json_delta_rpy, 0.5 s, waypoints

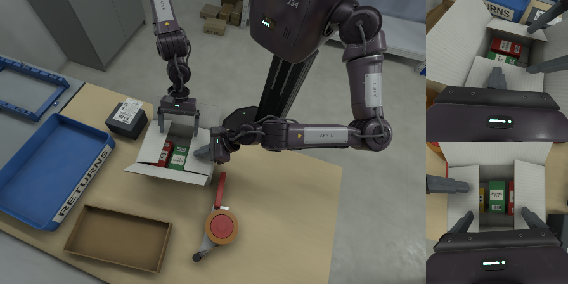R 574 -30 138, 39 31 -87, 63 -77 1, 110. L 582 77 123, 55 -54 -64, -70 -71 0, 0. Base. Camera 789 354 834, -34 -34 -88, -71 70 1

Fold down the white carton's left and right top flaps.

{"right": {"position": {"x": -4.0, "y": 5.4, "z": -27.9}, "rotation": {"roll": 0.9, "pitch": 0.4, "yaw": 0.1}}, "left": {"position": {"x": 1.1, "y": -2.2, "z": -3.8}, "rotation": {"roll": -0.4, "pitch": 0.0, "yaw": 0.0}}, "base": {"forward": 0.0, "left": 0.3, "turn_left": 0.0}}
